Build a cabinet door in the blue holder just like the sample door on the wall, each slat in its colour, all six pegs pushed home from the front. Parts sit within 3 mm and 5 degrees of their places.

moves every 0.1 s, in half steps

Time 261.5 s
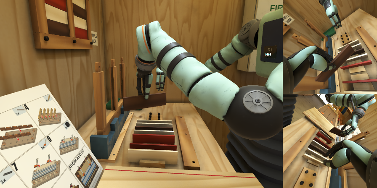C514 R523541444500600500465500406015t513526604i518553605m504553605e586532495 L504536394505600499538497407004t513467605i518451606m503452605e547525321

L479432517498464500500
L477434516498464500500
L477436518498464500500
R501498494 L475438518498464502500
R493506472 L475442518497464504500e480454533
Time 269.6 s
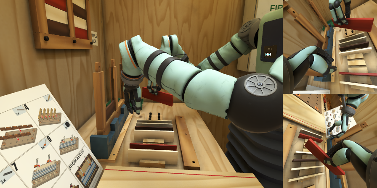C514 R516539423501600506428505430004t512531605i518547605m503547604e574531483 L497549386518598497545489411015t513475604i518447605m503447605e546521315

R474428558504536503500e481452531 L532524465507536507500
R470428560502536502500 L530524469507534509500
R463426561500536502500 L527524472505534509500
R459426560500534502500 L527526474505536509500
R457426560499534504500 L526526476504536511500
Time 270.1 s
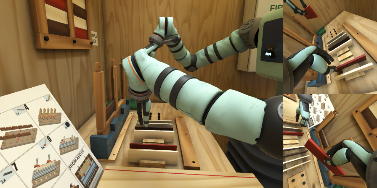C514 R506520440502600506409504458004t512531605i518547605m503547604e568516491 L504557378509600498513497401015t513475604i518447605m503447605e553528307

R454428557497536504500e477450506 L524526478504534511500
R451430552497536504500 L521528481504530511500
R446434544497534504500 L518536487503520509500
R445438537497534504500 L514540490
R447446527495534503500 L509526493500502500500
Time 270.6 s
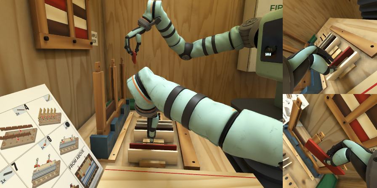C514 R491502454501600503400502491004t512531605i518547605m503547604e561500491 L509566374500600500491500400015t513475604i518447605m503447605e559533305

R448456520495532503500
R452472510498522502500
R459486503500512502500
R476494500
R494498497
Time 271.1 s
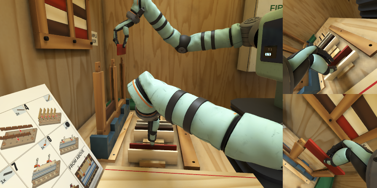C514 R479495457501600499400501509004t512531605i518547605m503547604e555493484 L509568374500600500491500400015t513475604i518447605m503447605e560534305

hold
hold
R492500501498500498500 L502512500
R481504503497500495500 L502530500
R481506503497498495500 L500534498
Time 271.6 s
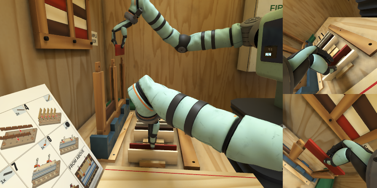C514 R477496457502600499400502509004t512531605i518547605m503547604e554492483 L510570374500600500491500400015t513475604i518447605m503447605e561535305

R488506500 L502532498
R494508499500498498500 L504526501
R500510500 L504518501
R502512500 L502508498
R504518501
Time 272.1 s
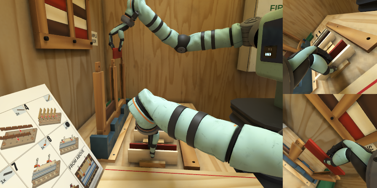C514 R474500457505600498400505507004t512531605i518547605m503547604e554493481 L510578374500600500491500400015t513475604i518447605m503447605e562538307

R504524499
R502528498
R502522500
R504518501498500500500
R504520499
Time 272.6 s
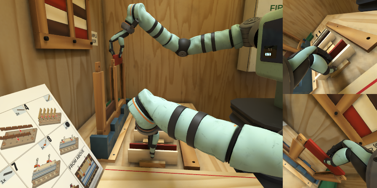C514 R474506457505600498400505507004t512531605i518547605m503547604e555497482 L509578374500600500491500400015t513475604i518447605m503447605e562538307

R502526498
R502550498e509538495
R502576498
R502586500
R504586501
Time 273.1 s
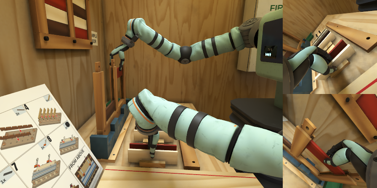C514 R474524457505600497400505507004t512531605i518547605m503547604e558508482 L509578373500600500491500400015t513475604i518447605m503447605e562538307

R504586499
R502586498
R502586500
R504582499
R504558499
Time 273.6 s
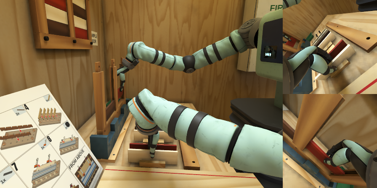C514 R474548457505600497400505507004t512531605i518547605m503547604e564519481 L510578373500600500491500400015t513475604i518447605m503447605e562538307

R502530500
R502512500
hold
hold
Lt500496500i500503500m500503500
